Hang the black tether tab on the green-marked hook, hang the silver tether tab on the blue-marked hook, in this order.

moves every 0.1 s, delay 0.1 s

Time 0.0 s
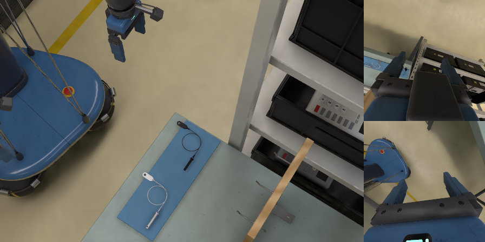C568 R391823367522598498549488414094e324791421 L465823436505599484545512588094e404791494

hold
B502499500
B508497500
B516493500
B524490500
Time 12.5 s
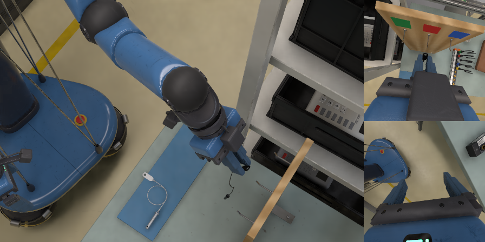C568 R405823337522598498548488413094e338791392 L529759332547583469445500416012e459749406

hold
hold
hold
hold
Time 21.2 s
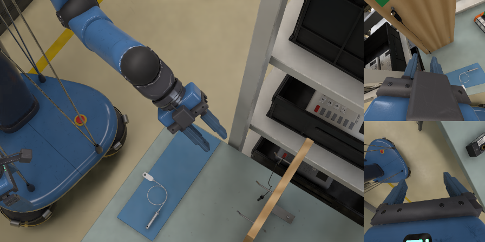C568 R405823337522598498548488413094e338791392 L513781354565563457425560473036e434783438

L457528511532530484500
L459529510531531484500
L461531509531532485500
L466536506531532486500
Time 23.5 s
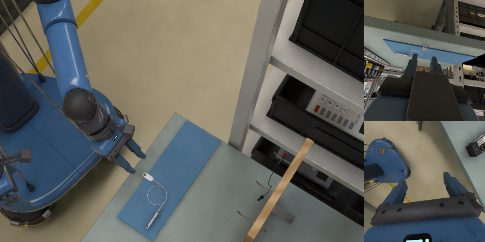C568 R405823337522598498548488413094e338791392 L471840359551579466555500584036e418790455

L503503498500500500495
L506507496
L509510493500500500491
L511512492
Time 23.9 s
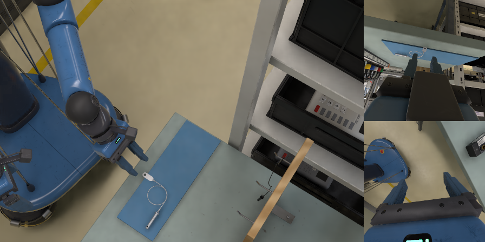C568 R405823337522598498548487413094e338791392 L474843357551579466555500584031e419789453

L512514492500500500492
L510513493
L508511495
L506507496
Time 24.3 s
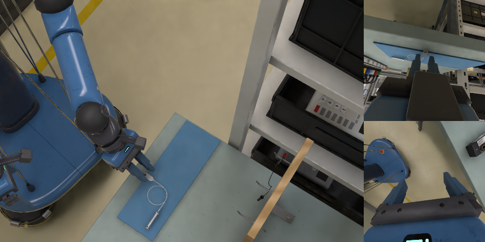C568 R405823337522598498548488413094e338791392 L479849354551579466555500584023e421788448

L503505498
L501503499
L501502500500500500497
hold
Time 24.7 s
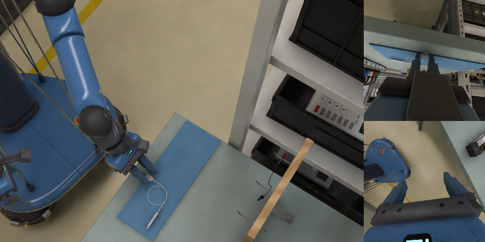C568 R405823337522598498548487413094e338791392 L480850354551579466554500584022e422788447

hold
L500501499500500500480
hold
hold
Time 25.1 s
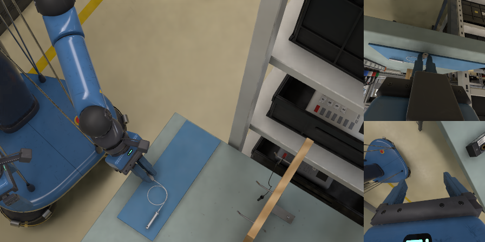C568 R405823337522598498548488413094e338791392 L480850354552579467554500584012e422788446

hold
hold
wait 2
L500500500
L500496499499498501500
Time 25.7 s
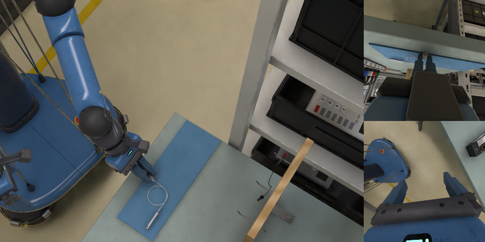C568 R405823337522598498548487413094e338791392 L480850353552579466554500584012e422788446

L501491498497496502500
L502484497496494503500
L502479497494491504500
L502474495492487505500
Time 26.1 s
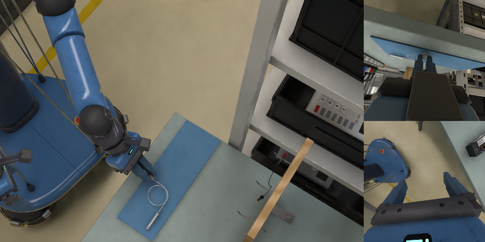C568 R405823337522598498548488413094e338791392 L480845352551579466548506588012e422788446

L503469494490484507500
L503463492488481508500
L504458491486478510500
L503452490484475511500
